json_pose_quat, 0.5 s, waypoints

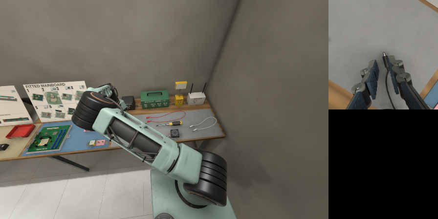R 480 328 69, -16 -14 -98, -69 72 1, 21. Camera -5 123 751, 63 -10 -77, -16 -99 0
{"arm": {"position": [0.480, 0.328, 0.069], "rotation": [0.098, 0.373, -0.922, 0.035], "gripper": 0.021}}

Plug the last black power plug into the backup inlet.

{"arm": {"position": [0.482, 0.334, 0.024], "rotation": [0.099, 0.374, -0.921, 0.034]}}
